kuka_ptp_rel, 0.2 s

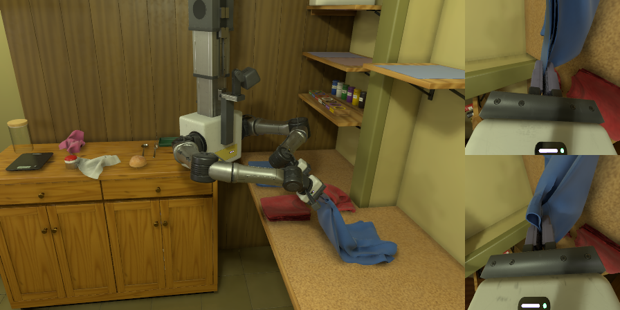R joints 104 35 -106 75 -52 34 62, 714 -129 231, 47 67 -57, -37 -44 -82, 5. L joints 103 -1 -99 79 52 -103 21, 619 -43 232, 70 43 -57, -45 -36 -82, 5. Torso joints 384. Base. Camera 1173 -1241 891, -59 71 -39, 76 64 2

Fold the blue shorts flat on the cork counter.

R: PTP_REL {A1 -1.02, A2 -2.90, A3 1.24, A4 -2.76, A5 0.69, A6 0.98, A7 -1.28}
R: GRIP(1.9)
L: PTP_REL {A1 -0.05, A2 2.12, A3 -0.11, A4 1.48, A5 -0.23, A6 -0.84, A7 0.63}
L: GRIP(0.0)
SET_base({forward -1.7, left -1.7, turn_left -1.53})
